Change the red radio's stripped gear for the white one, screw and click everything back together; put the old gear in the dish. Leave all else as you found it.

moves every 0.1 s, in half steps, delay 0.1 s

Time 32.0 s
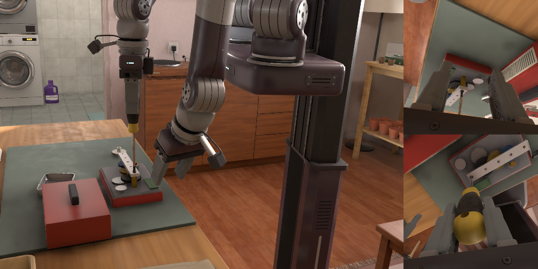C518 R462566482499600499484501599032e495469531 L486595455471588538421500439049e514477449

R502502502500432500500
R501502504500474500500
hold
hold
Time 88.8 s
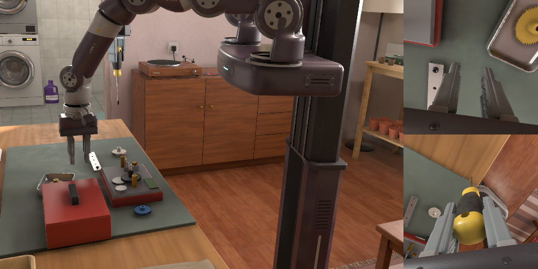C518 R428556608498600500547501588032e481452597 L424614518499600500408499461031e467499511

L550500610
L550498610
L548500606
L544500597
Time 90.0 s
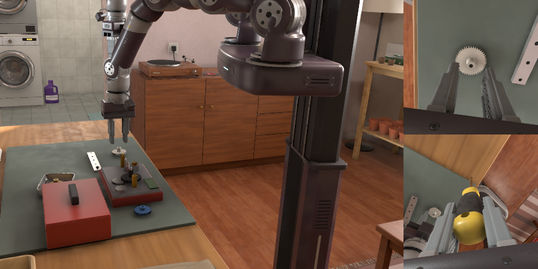C518 R428556608498600500547501588032e481452597 L440614556500600500408500461031e476499534

L503522492
L503522496
L502520498
L502518498
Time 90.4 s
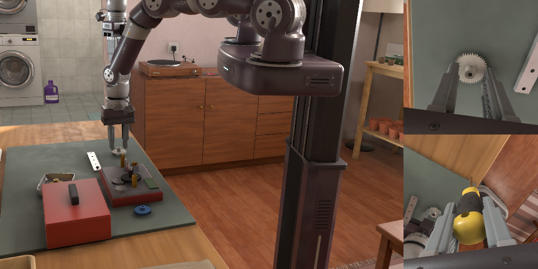C518 R428556608498600500547501588032e481452597 L440619555501600500408501461031e476504534

L502510498
hold
hold
L502498498500500500495
hold
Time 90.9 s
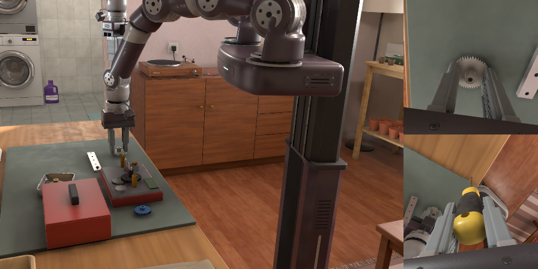C518 R428556608498600500547501588032e481452597 L440621555501600500408501461031e476506534

L502498498500500502495
hold
L502498498500500500495
hold
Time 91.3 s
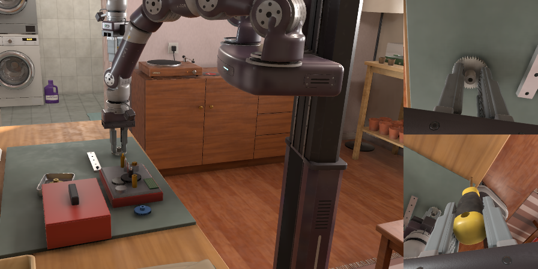C518 R428556608498600500547501588032e481452597 L440621555500600500408500461016e476506534

L502498498500500500495
hold
L502498498500500500497
hold
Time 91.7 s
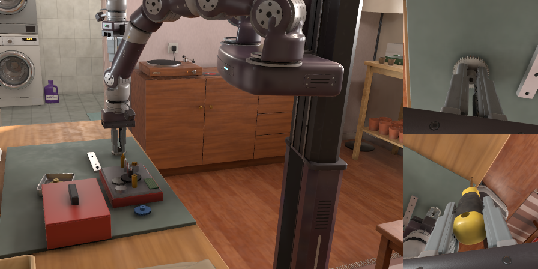C518 R428556608498600500547501588032e481452597 L440621555500600500408500462012e476506534

L502498498500500500497
L502498498500500500497
L502498498502500500497
L502498498502500500497
L502498498500500500497
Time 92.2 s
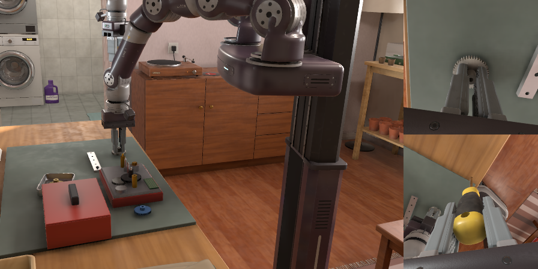C518 R428556608498600500547501588032e481452597 L440621555501600500408501461011e476506534

L502498498500500500497
L502496498500500500497
L502488498500500500497
L502476498500500500497
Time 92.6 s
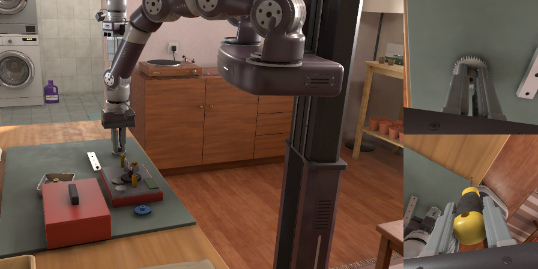C518 R428556608498600500547501588032e481452597 L440621555501600500408501461011e476506534

L503462492500500500497
L507450481500500500497
L517448448500500500497
L525452417500500500497
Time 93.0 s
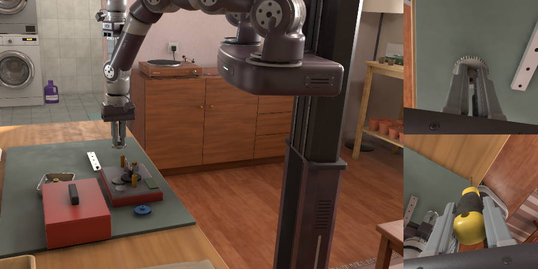C518 R428556608498600500547501588032e481452597 L440614554501600500408501461011e476499533

L531456396500500500497
L532460388498500500497
L534460386498500500497
Re498504500 L534460386498500500497e494442432
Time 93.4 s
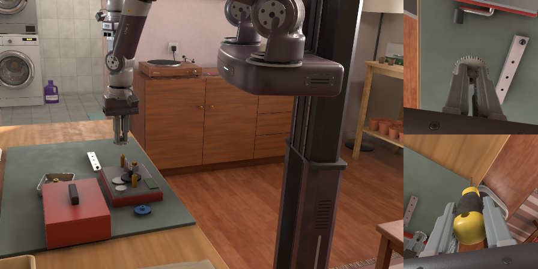C518 R428556608498600500547501588032e480452597 L446605534500600501408500461011e475483522

L534460386498500500497
L534464388498500498504
L533480396
L528498411
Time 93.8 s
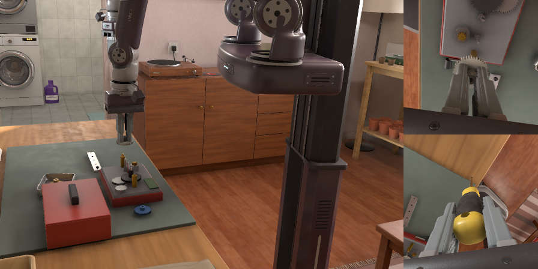C518 R428556608498600500547501588032e481452598 L453596511500600501408500462011e476471507

L518522446498500500500
L506536479
L501528496
hold
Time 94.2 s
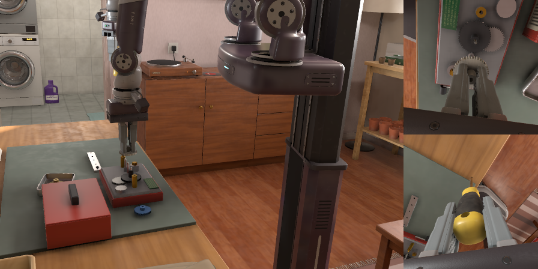C518 R428556608498600500547501588032e481452597 L457600499501600501408501462011e474473498

hold
hold
hold
L505502497
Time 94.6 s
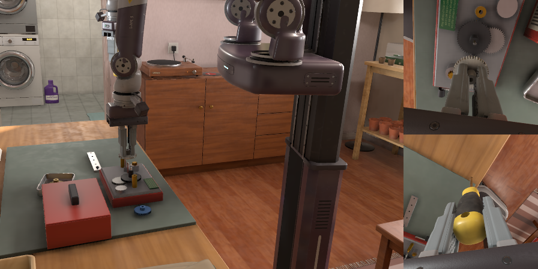C518 R428556608498600500547501588032e481452597 L457601500500600500408500462011e473474498

L505506497
L504510499
L502510500
L502510500
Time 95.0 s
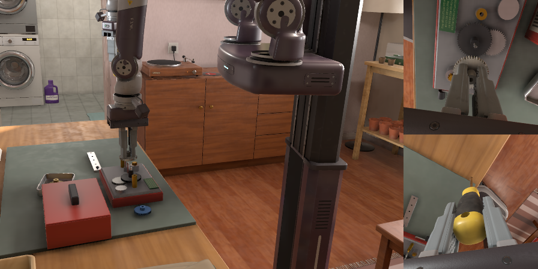C518 R428556608498600500547501588032e481452597 L457602499501600500408501462011e473476498

L502508498
L502508498
L502510498
L502512498
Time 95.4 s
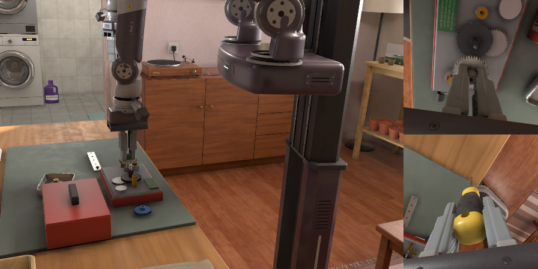C518 R428556608498600500547501588032e481452597 L457604500500600500408500462011e472478498

L502510498
L502510498
L502510498
L502508498
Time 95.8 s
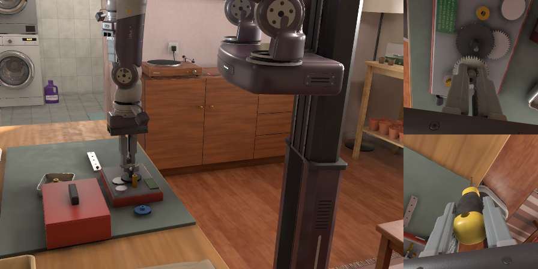C518 R428556608498600500547501588032e481452597 L457608500501600500408501462011e471481498

L502508498
L502510498
L502510498
L502510498
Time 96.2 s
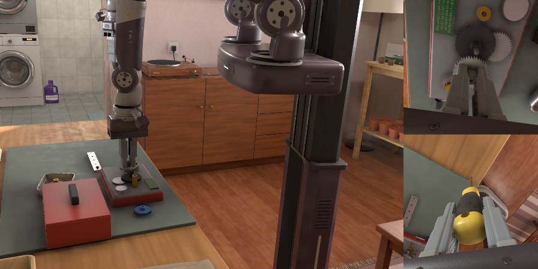C518 R428556608498600500547501588032e481452597 L457610499500600500408501462011e470482498

L502508498
L502504498
hold
hold
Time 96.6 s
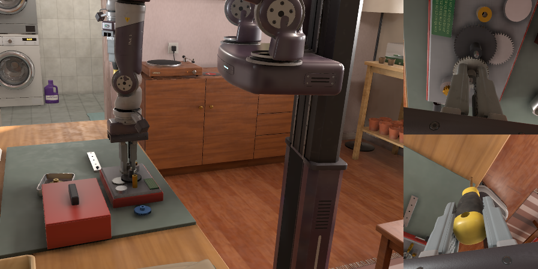C518 R428556608498600500547501588032e481452597 L457611499500600500408500462011e470484498

L502498498500500500517
hold
hold
hold
L502492500
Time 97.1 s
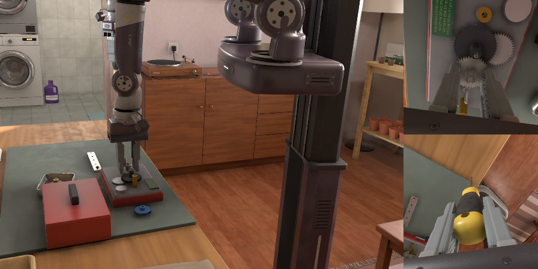C518 R428556608498600500547501588032e481452597 L457611499500600500408501462028e470484498

L502480500
L506468491
L510460477
L521466451
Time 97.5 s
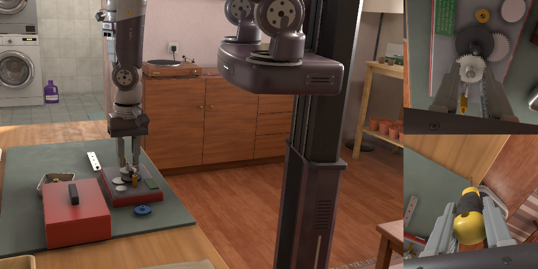C518 R428556608498600500547501588032e481452597 L458607498500600500408500462028e471481498

L533482416
L543496392500500500503
L548500380
L546510390
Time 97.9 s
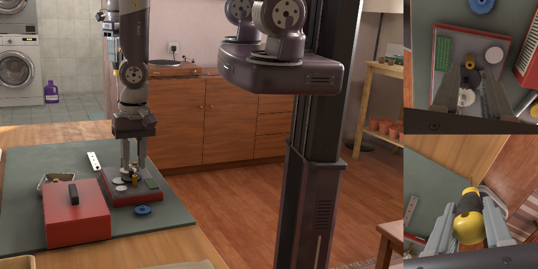C518 R428556608498600500547501588032e481452598 L465603481500600500408500462031e474476485

L536528409
L523542437
L508548467
L499536492498500502500
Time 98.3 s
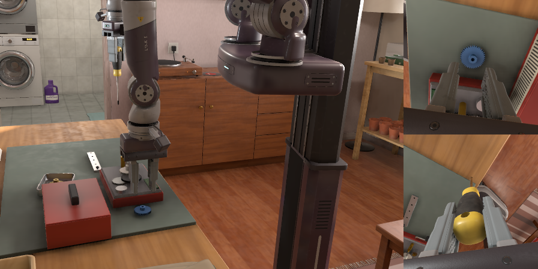C518 R428556608498600500547501588032e481452597 L472610464500600501408501462031e476481466

L498518500
hold
hold
hold
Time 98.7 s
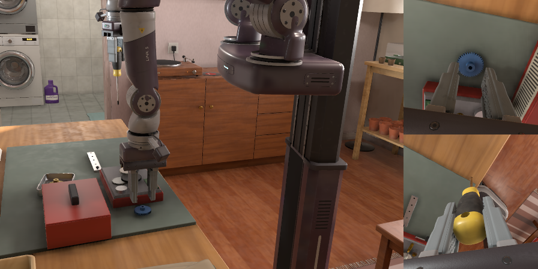C518 R428556608498600500547501588032e481452597 L471614464500600500408500462031e476486465

hold
hold
L500498502
hold
hold
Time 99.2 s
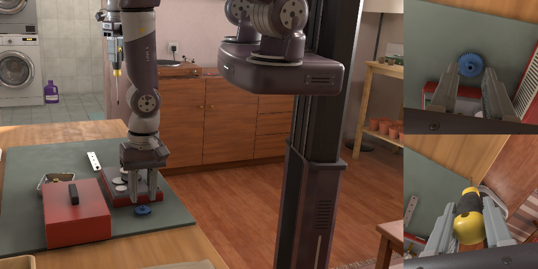C518 R428556608498600500547501588032e481452597 L471614464500600500408500462031e476486466

hold
L502512500
L504526501
L504530501
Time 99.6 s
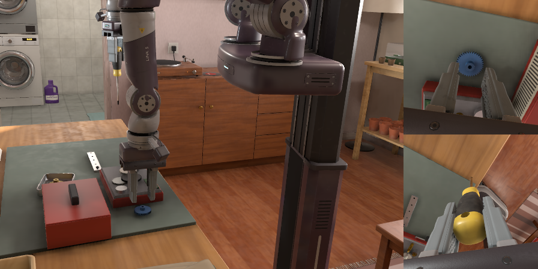C518 R428556608498600500547501588032e481452597 L471615464500600500408500462031e476487466

L502526500500498500500
L502516500
L502504500500500500500
hold
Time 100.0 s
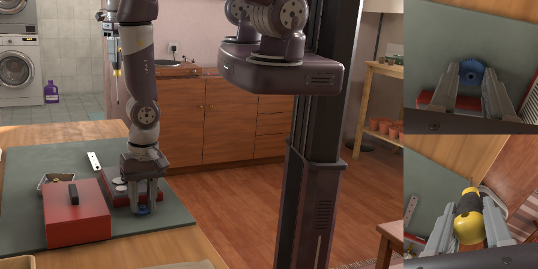C518 R428556608498600500547501588032e481452597 L471621464500600500408500461031e474492465

L502498500500500500495
hold
hold
L500498500500500500495
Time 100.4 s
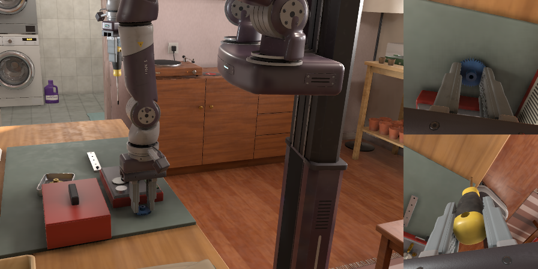C518 R428556608498600500547501588032e481452597 L471621464500600500408500461026e474492465

hold
L502498500500500500495
hold
L502498498500500500495
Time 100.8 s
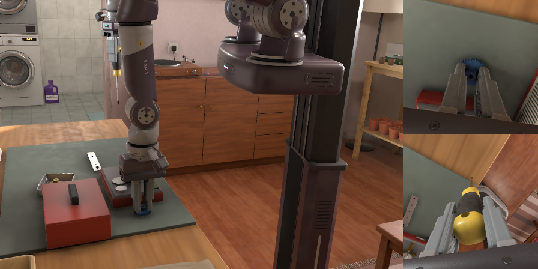C518 R428556608498600500547501588032e481452597 L471621464500600500408501461016e474492465

hold
L502500500500500502496
hold
hold
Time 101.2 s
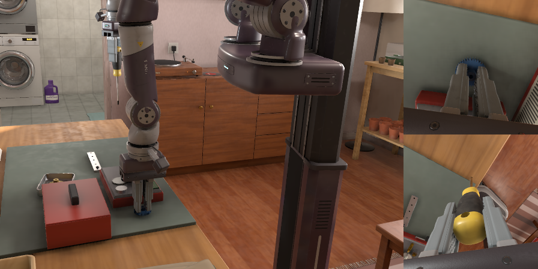C518 R428556608498600500547501588032e481452597 L471621464500600500408500461012e474492465

L502498500
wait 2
L502490500
L502476500
L502458500
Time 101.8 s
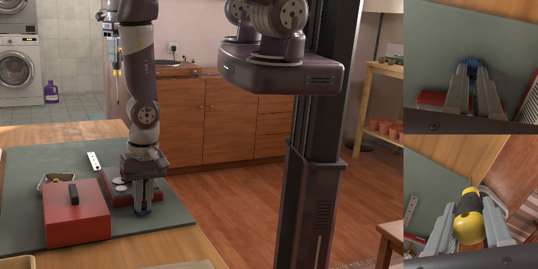C518 R428556608498600500547501588032e481452597 L471620464500600500408500461012e475491465

L504442503
L500428510
L494422523
L479446559
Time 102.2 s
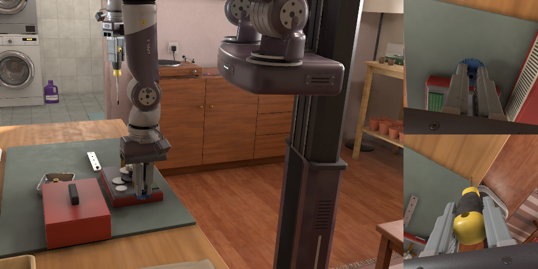C518 R428556608498600500547501588032e481452597 L471608465499600500408499461012e477480467

L465474593
Re498504500 L457490614e470494600
Re500504500 L456494620e472500603
L457496616
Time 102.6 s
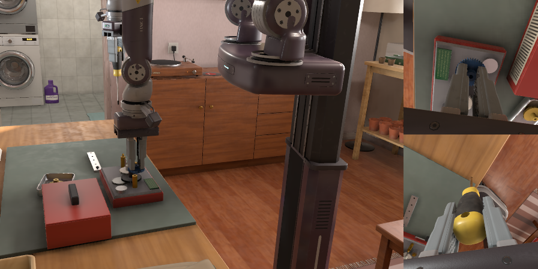C518 R428556608498600500547501588032e481453597 L464601482500600500408500461012e475473483

L458496608
L469498584
L482502558
L491504529
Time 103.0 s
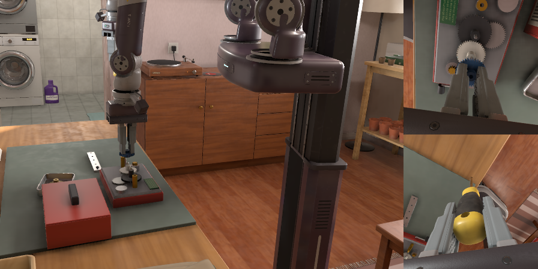C518 R428556608498600500547501588032e481453597 L455600503500600499408500461012e473474501

L499502508502500500500
hold
L502498498
hold
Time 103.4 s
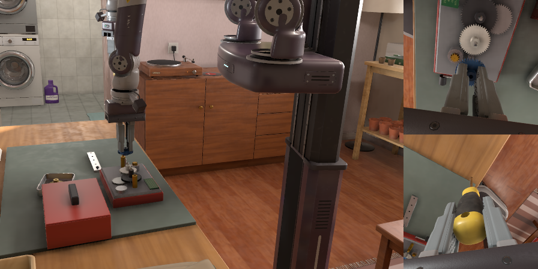C518 R428556608498600500547501588032e481453597 L454601507500600500408500461012e473475504

L503502496
L503506494
L503510496
L502510498
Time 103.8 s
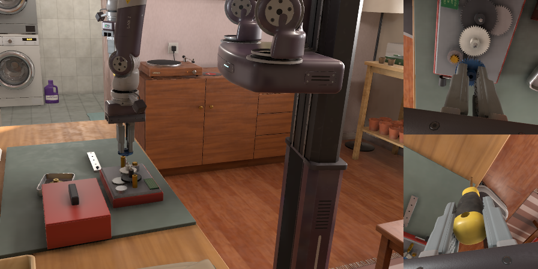C518 R428556608498600500547501588032e481453597 L454602506500600500408500461012e473476504

L502510498
L502508498
L502508498
L502510498
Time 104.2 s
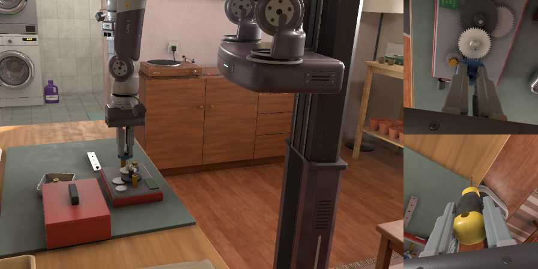C518 R428556608498600500547501588032e481453597 L454604506500600500408500461012e472478504

L502510498
L502508498
L502508498
L502510498
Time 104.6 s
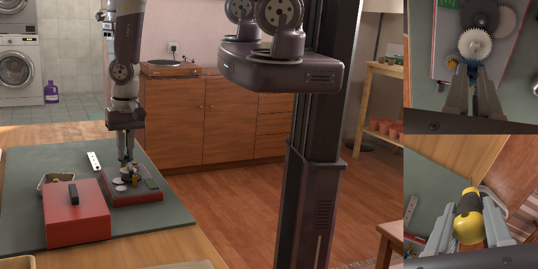C518 R428556608498600500547501588032e481453597 L454606506500600500408500461012e471480504

L502510498
L502510498
L502508498
L502508498
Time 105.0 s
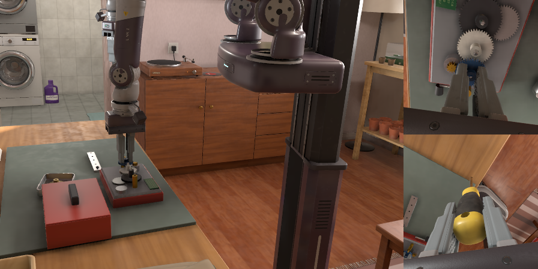C518 R428556608498600500547501588032e481453597 L454609506500600500408500461012e470482504

hold
hold
hold
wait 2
L503498496
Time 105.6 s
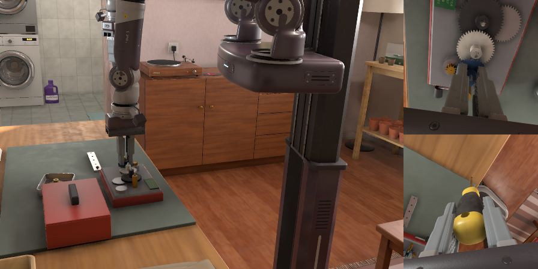C518 R428556608498600500547501588032e481453597 L454610506500600500408500461012e470483504

hold
hold
hold
L502498498500500500516
hold
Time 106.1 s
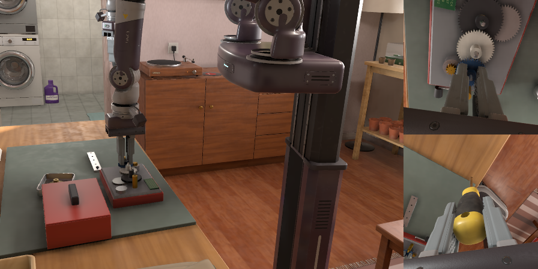C518 R428556608498600500547501588032e481453597 L454610506500600500408500461012e470483504

hold
hold
L502492498
L502480498
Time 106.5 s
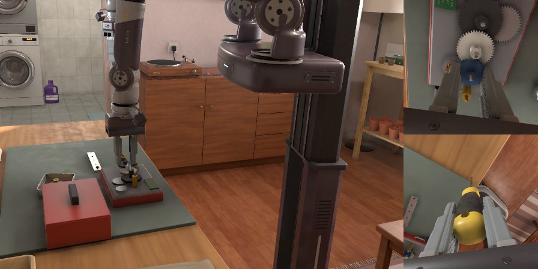C518 R428556608498600500547501588032e481453597 L454610506500600500408500461028e470483504

L502466500
L502454500
L489458514500500500503
L467476535
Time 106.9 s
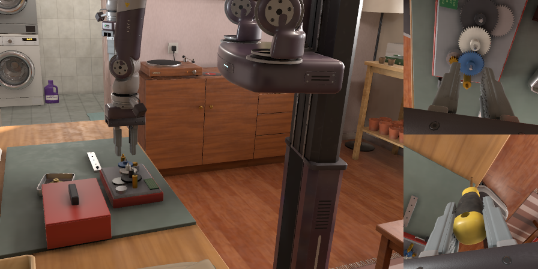C518 R428556608498600500547501588032e481453597 L454602506500600500408500461028e472477504

L446498555
L436516566
L433528571502500500505
L430532573
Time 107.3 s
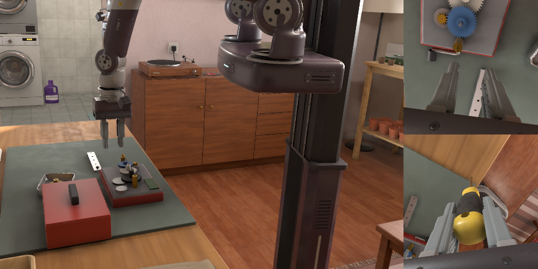C518 R428556608498600500547501588032e481453597 L442603518500600499408500461036e472480510

L435532568
L443534559
L460536542
L480536523
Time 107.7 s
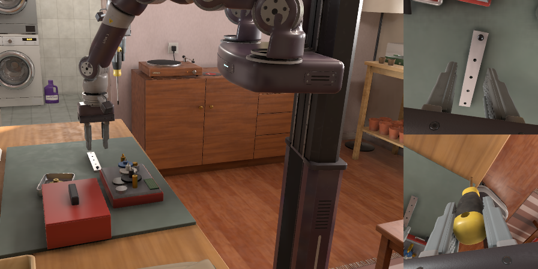C518 R428556608498600500547501588032e481453597 L428612532501600500408501461036e469499519

L493528507502500502503
L500514500
hold
hold
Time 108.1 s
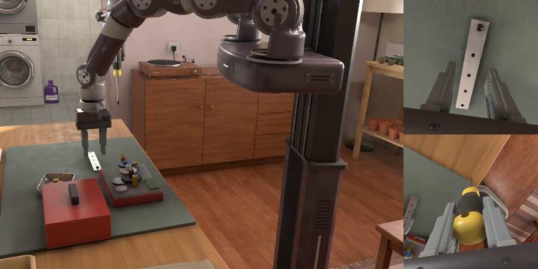C518 R428556608498600500547501588032e481453597 L427616533500600500408500461039e469503519

hold
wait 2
L502510498
L502522498500502500500
L502526498
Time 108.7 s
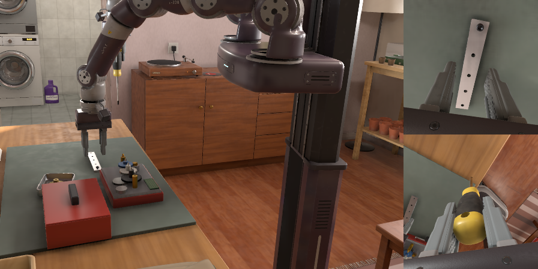C518 R428556608498600500547501588032e481453597 L426617534500600500408500461039e469504519

L500522498
L500520498
L500516498
L502508498
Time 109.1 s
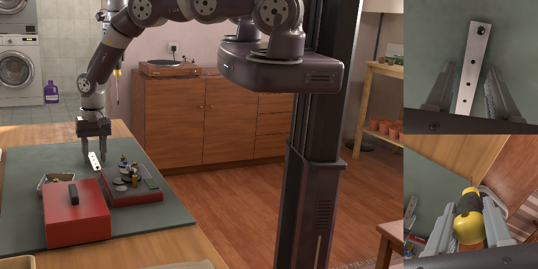C518 R428556608498600500547501588032e481453597 L426622533500600500407500462039e469510519

hold
hold
L502498498500500500495
hold
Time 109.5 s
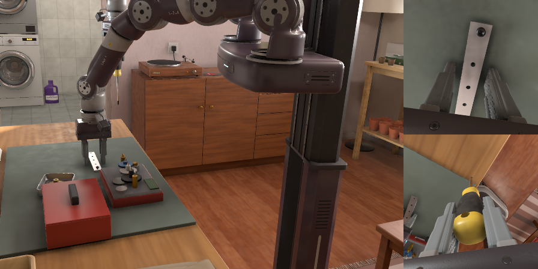C518 R428556608498600500547501588032e481453597 L426623533500600500407500462039e469511519

L502498498500500500495
hold
L502498498500500500495
hold
